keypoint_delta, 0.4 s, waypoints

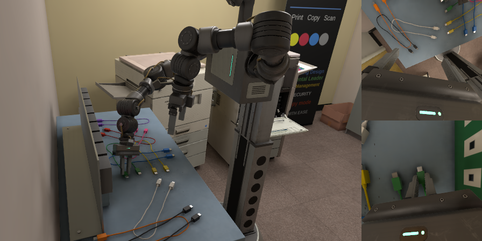R -201 768 1063, 1 89 -46, -84 -24 -49, 17. L 12 440 904, -8 100 3, 29 0 96, 110. Base. Camera 789, 3 43 90, 100 -6 0

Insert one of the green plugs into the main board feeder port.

R529404523466510526488523555 L500500500
